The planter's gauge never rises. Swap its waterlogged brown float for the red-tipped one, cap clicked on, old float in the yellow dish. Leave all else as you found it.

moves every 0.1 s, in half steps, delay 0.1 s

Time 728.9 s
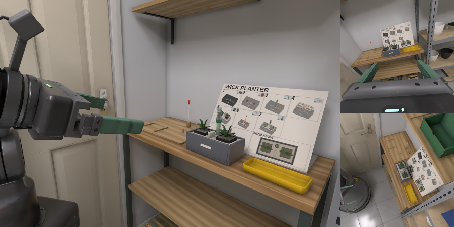C514 R478523335565529571570516430110e400445353

hold
B505502500
B516507501
B530514501
B541520501
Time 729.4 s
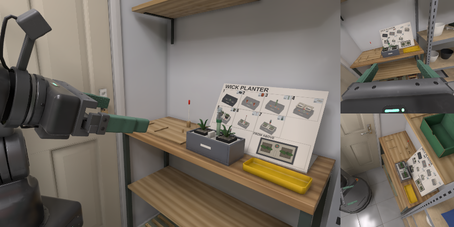C514 R484523336565529571570516430110e407445354

B546522501
B544520502
B535516501
B522510501
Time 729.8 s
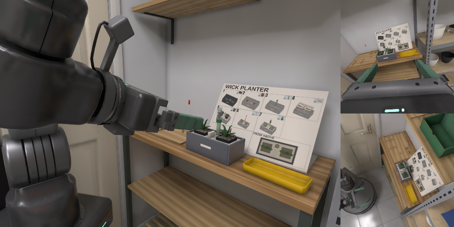C514 R506523341564529571570516430110e427445358

hold
hold
hold
hold
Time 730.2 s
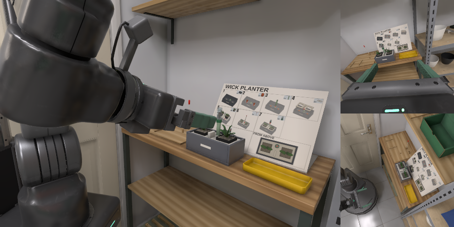C514 R507523341564529571570516430110e429445359

hold
hold
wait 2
R500498500
Re494510508
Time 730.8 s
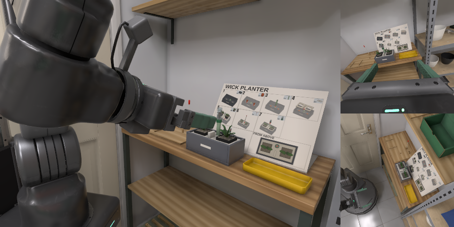C514 R507523341564529571570516430110e429445359

Re489518512
Re488524514
Re487526517
Re485530519
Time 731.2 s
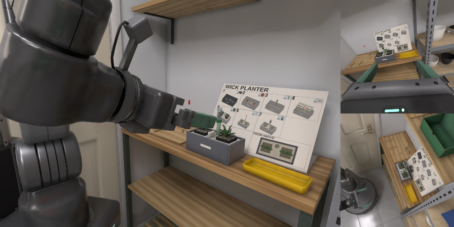C514 R507523341564529571570516430110e427449362

Re483534520
R501498502e483538520
Re483542520
Re483544520
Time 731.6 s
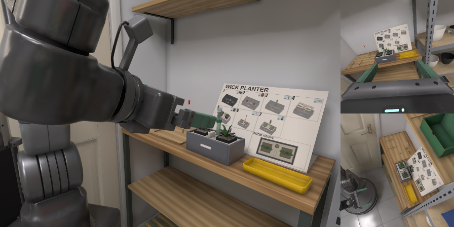C514 R507523341564529571570516430110e424455365

Re485544519
Re487544517
Re487544517
Re488544516
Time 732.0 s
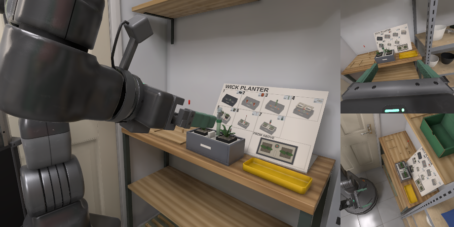C514 R507523341564529571570516430110e420467370

Re490544514
Re490544514
Re491544511
Re493542511
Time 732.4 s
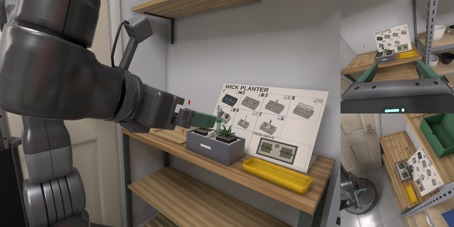C514 R507523341564529571570516430110e418476373

R500500500e494536508
Re496528506
R500502500e497520503
Re499516503
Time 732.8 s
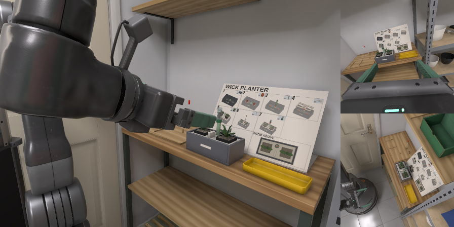C514 R507523341564529571570516430110e417483375

hold
hold
hold
hold
R505502509495494497500
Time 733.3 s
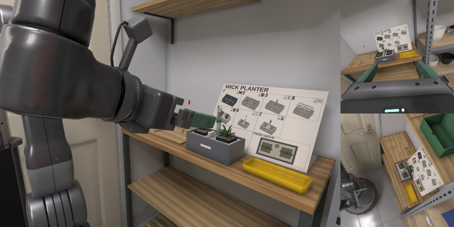C514 R507523341564529571570516430110e417484375

R509502520490488495496
R517502539480476492500
R521502552471466488494
R526504561465462484500
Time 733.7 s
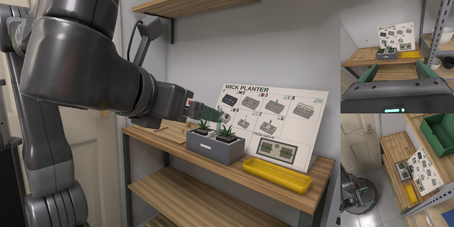C514 R510523349553536577581502442104e415484371

R526504563465460482496
R525504564466460479500
R525504564468460479497
R523506564467460477500
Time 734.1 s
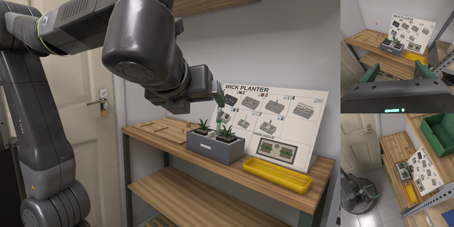C514 R516524363536550579593478471097e415483365

R525506564469460474497
R523506564470460472500
R523508564470460472497
R521508565472462471500
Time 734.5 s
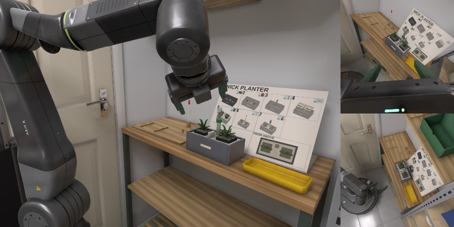C514 R521526377524562575590457508091e417483360

R521508565473462469496
R520510563474462466500
R522510562474462466497
R522510562476462466500
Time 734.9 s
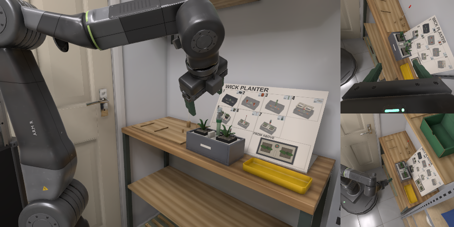C514 R526528391519572567570442542084e421482357

R520510563476464464497
R520512563478464463500
R520512561478464463496
R521512560478464463500
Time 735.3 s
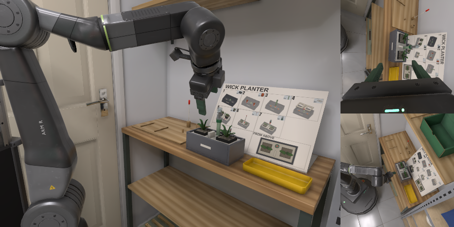C514 R530531404521578559538437568077e425482357

R519510559479464461497
R520512557479464461500
R518512557479466461497
R520512557479466461500
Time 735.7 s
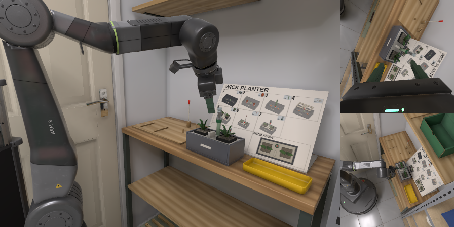C514 R535533417529580553499445583071e429482357

R517512553481466460496
R518512551480466458500
R516512550480466458497
R516512550480468458500
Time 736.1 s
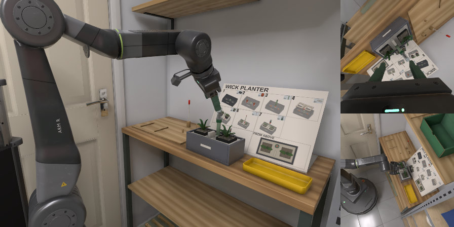C514 R539536429540577550463464586064e432482360

R515512548480468458497
R513512546481468460500
R511510541482470464500
R507508529487478473500
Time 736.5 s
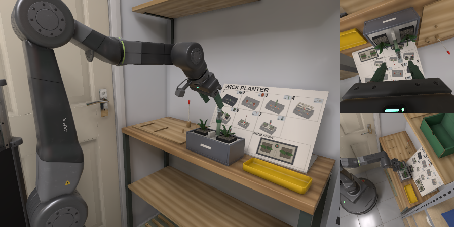C514 R542539439550571549436492577061e435482362

R504504518493488483500
R502502506498494492500
R500500500499498496500
R499498498
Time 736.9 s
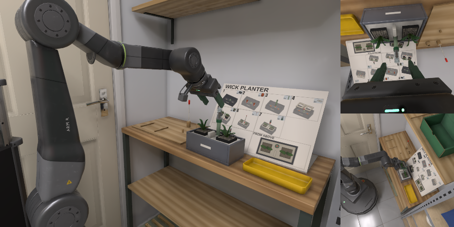C514 R543540442553569550431500573061e435482363

hold
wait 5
R499498496
hold
hold
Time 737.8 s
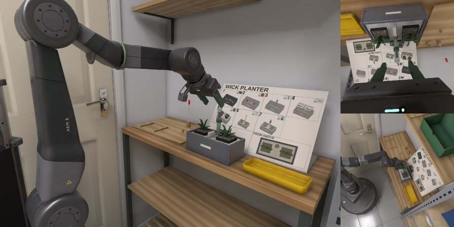C514 R543540442553569550432500573061e435482363

hold
R506512504
R514526510500500500491
R525538519
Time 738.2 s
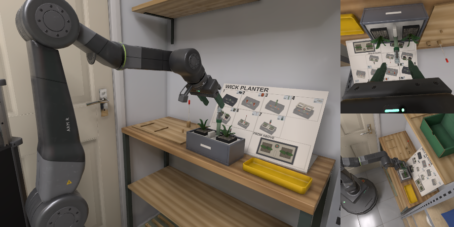C514 R544542443553569550432500573061e437482365

R531546526500500500479
R535548531
R533544529500500500478
R526532523
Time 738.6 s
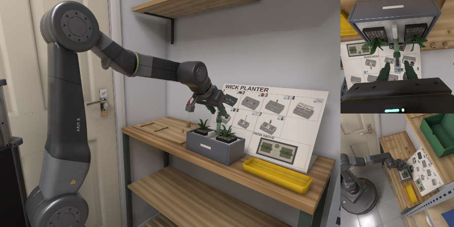C514 R551552449553569549432500573038e446484373

R515520514
R506510504
R502502499
hold
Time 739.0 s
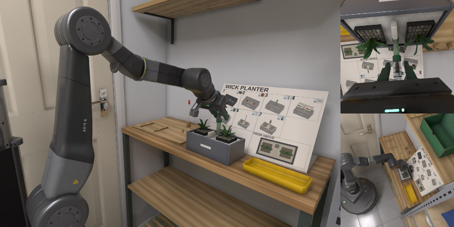C514 R554555451553569549432500573038e448485375

hold
R497498499502500499462
hold
hold
hold
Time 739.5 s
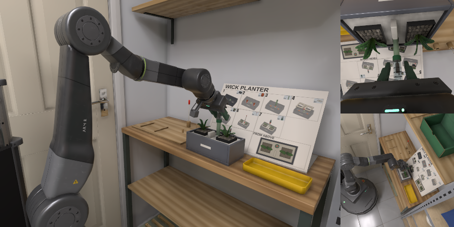C514 R554555451553569550432500573038e448485375

hold
hold
hold
hold
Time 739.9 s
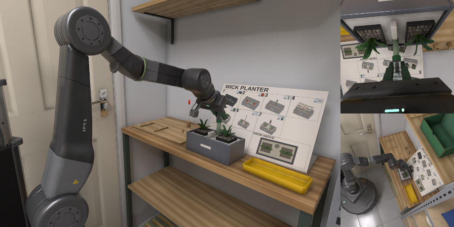C514 R554555451553569550432500573019e448485375

hold
R499498498
R499496498
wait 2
R499494498
hold
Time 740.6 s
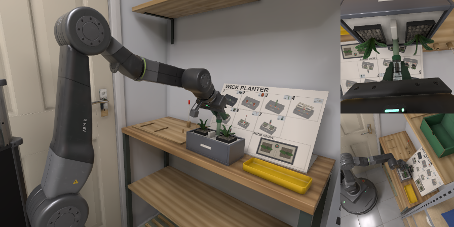C514 R554555451553568550432500573019e448485375

R499494496
R499496498
R499492498
R499486498
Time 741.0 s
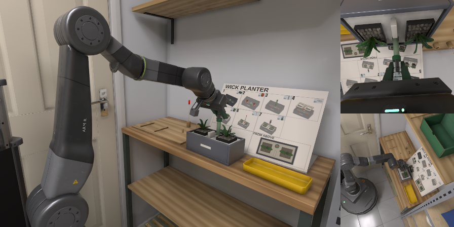C514 R554554451553569550432500573019e448485375

R499476498
R499466498
R499458496
R499456498
